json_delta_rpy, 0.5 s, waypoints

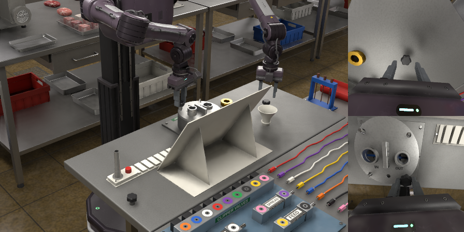R 324 -7 114, 0 0 -100, 15 -99 0, 30. L 448 399 67, 0 0 -100, 80 60 0, 50. Base. Camera 1596 -1192 1013, -65 59 -49, 67 75 1

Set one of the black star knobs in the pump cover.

{"right": {"position": {"x": 0.5, "y": 1.0, "z": -2.6}, "rotation": {"roll": 0.7, "pitch": 0.0, "yaw": -67.3}, "grip": 0.00}, "left": {"position": {"x": 0.5, "y": 0.3, "z": 0.4}}, "base": {"forward": 0.1, "left": 0.2, "turn_left": 0.0}}
